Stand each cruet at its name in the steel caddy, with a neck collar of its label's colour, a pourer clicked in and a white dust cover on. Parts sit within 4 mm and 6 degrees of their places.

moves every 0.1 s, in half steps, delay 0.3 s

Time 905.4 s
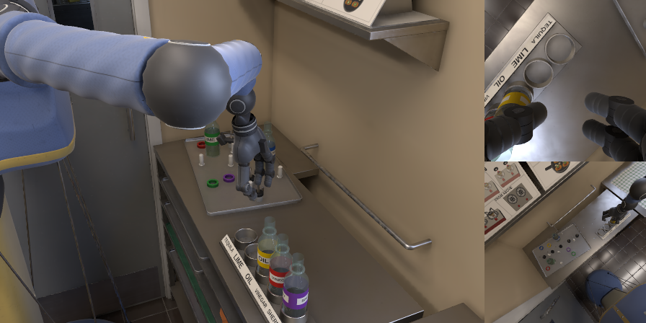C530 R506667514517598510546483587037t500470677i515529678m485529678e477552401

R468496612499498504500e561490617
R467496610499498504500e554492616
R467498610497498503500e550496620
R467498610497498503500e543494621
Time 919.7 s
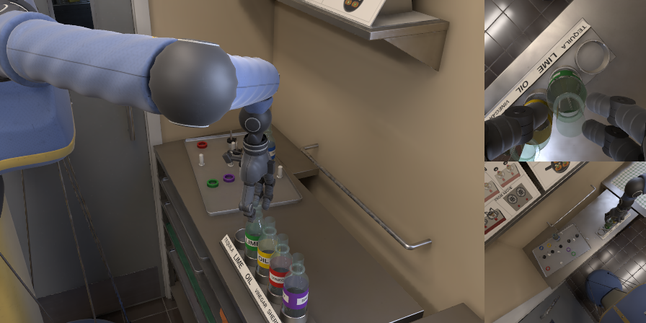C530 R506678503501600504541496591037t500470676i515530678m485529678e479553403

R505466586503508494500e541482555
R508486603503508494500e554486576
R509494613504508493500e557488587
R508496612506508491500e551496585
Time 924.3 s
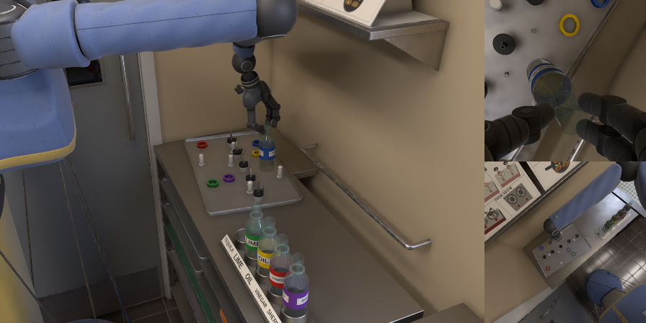C530 R517679628529594518565467568021t500478676i515522678m485522678e511555515

Rt500515494i500487496m500488496
Rt500515494m500487496
Ri500488496
Rt500516494
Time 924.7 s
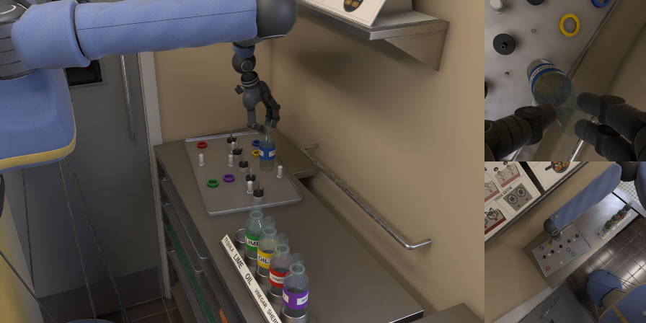C530 R517680628529594517565467568017t500481676i515520677m485520677e511555515

Rt500516493i500487495m500487495
Rt500517493
Ri500486495m500486495
Rt500518492
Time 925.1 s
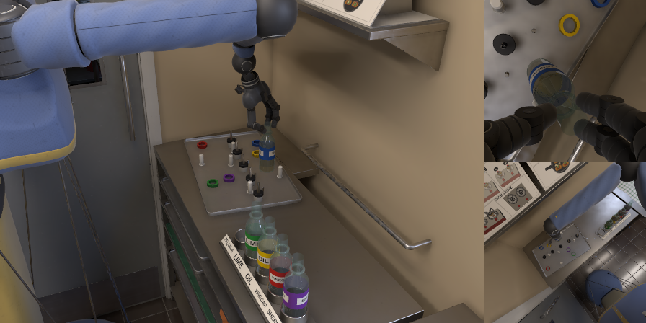C530 R517679628529594517565467568017t500481676i515520677m485520677e511555515

hold
Rt500519492i500486495m500485495
R497482500i500485494m500484494
R497460500t500520491
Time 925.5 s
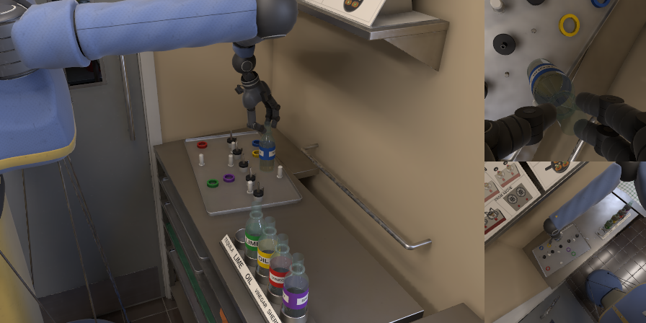C530 R517679628529594517565467568016t500481676i515519677m485520677e511555515

R494434492t500521491i500484494m500484494e499460484
R490414476499500501500t500523490i500484494m500483494e498446467
R486410455i500483494e498444451
R483422429497500503500m500483493e500454429
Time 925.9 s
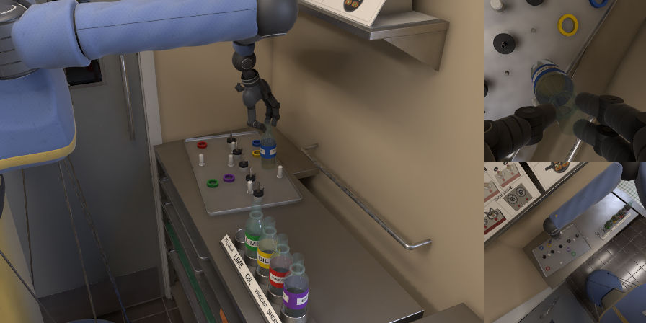C530 R517676628529594518565467568016t500481676i515519677m485519677e511553514

R481440408e500464412
R480458395497500503500e498474402
R477474390497500503500e495484400
R475486388494500503500e494492398
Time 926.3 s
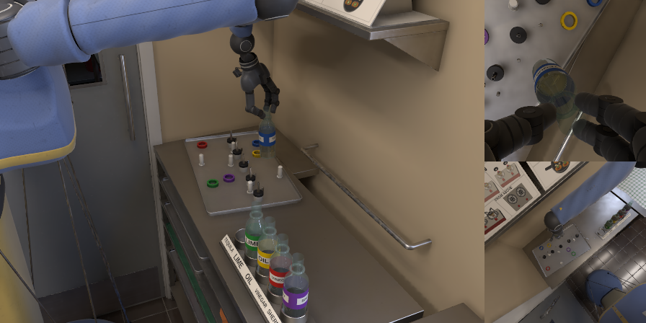C530 R515660618529594517566468568015t500481676i515518677m485519677e511541504

R475492388e491498395
R477496387496500504500e487504391
R477498387e482508387
R475500386497500503500e477508387
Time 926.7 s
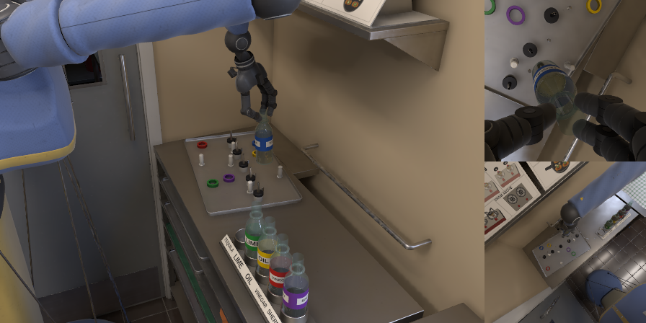C530 R512654596528595516566469569015t500481676i515518677m485519677e510537483

R474502387497500503500e473512388
R475506388496502504500e468512387
R475512388e464522388
R477516393496500501500e460526387
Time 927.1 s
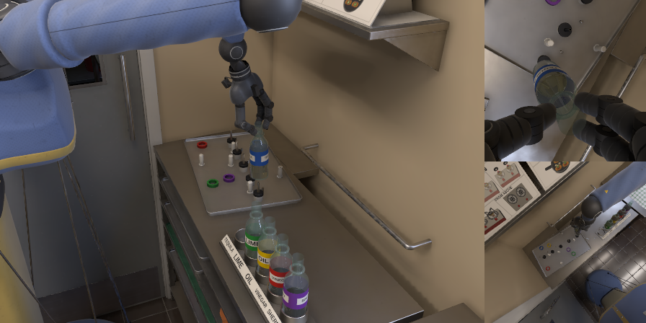C530 R507654572526595515566471569015t500481676i515518677m485519677e506537460

R477520393496500501500e454530387
R477528393e449534390
R480532404497500503500e449538398
R481534417497500503500e450536408
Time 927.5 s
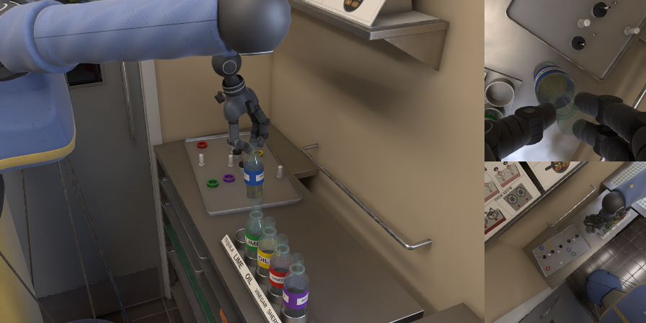C530 R503657548525596513567474569015t500481676i515518677m485519677e499540437

R484530434e457532432
R488520452
R491512472
hold
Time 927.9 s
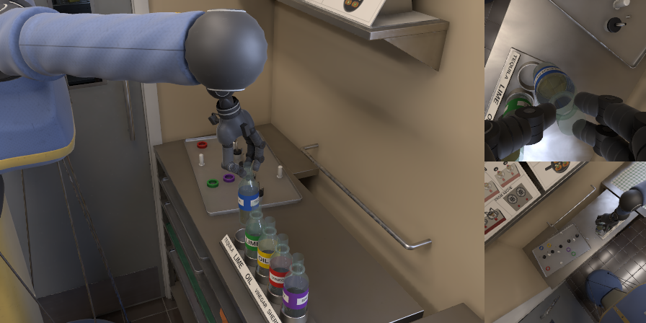C530 R499664527523597511567476570015t500481676i515518677m485519677e489547417

hold
hold
R497496500
R499496499503500503500
